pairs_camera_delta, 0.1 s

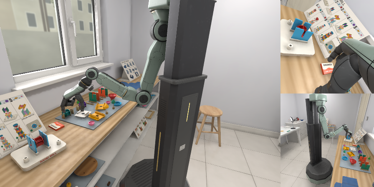R -417 101 942, -9 91 41, -95 4 -31, 56, tips 19 4 148, 20 107 150, 8 53 90, -13 48 80. Base. Camera 595, 4 -94 -35

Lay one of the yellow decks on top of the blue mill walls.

position x=+16 y=-7 z=+29 rotation rx=-0.4 ry=-8.3 rz=-3.8 grip=+1 thumb thumb_x=+0 thumb_y=+0 thumb_z=+0 index index_x=+0 index_y=+0 index_z=+0 middle middle_x=+0 middle_y=+0 middle_z=+0 ring ring_x=+0 ring_y=+0 ring_z=-1 | base forward=+0 left=+0 turn_left=+0.0
